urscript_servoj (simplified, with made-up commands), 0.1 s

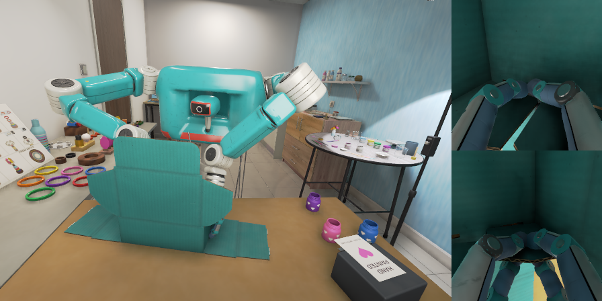R joints 72 44 -87 107 -130 65 -48, 483 -127 59, 40 10 -91, 68 -70 22, 3, tips 0 -7 123, 6 0 122, 0 9 123, -8 0 123. L joints 94 25 -120 106 -137 54 -7, 453 85 20, 49 -4 -87, -61 -73 -32, 22, tips 0 10 124, 7 0 123, 0 -25 123, -21 0 121. Torso joints 433. Base. Camera 919 182 425, -94 -11 -32, -14 99 6
right: servoj([1.2563, 0.7622, -1.5101, 1.8685, -2.2706, 1.1298, -0.8322])
right: rq_move(250)
right: set_thumb([0.000, -0.007, 0.123])
right: set_index([0.006, 0.000, 0.122])
right: set_middle([0.000, 0.009, 0.123])
right: set_ring([-0.008, 0.000, 0.123])
left: servoj([1.6481, 0.4393, -2.0948, 1.8522, -2.3920, 0.9495, -0.1254])
left: rq_move(211)
left: set_thumb([0.000, 0.010, 0.124])
left: set_index([0.007, 0.000, 0.123])
left: set_middle([0.000, -0.025, 0.123])
left: set_ring([-0.021, 0.000, 0.121])
set_torso([0.433])
set_base([0.000, 0.000, 0.0000])

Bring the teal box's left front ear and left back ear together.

right: servoj([1.2520, 0.7631, -1.5081, 1.8662, -2.2739, 1.1142, -0.8366])
right: rq_move(255)
right: set_thumb([0.000, 0.020, 0.103])
right: set_index([-0.025, 0.000, 0.093])
right: set_middle([0.000, -0.025, 0.093])
right: set_ring([0.027, 0.000, 0.092])
left: servoj([1.6317, 0.4198, -2.0952, 1.8280, -2.3901, 0.9530, -0.1212])
left: rq_move(254)
left: set_thumb([0.000, -0.002, 0.117])
left: set_index([-0.007, 0.000, 0.113])
left: set_middle([0.000, -0.010, 0.117])
left: set_ring([-0.011, 0.000, 0.117])
set_base([0.000, 0.000, -0.0005])
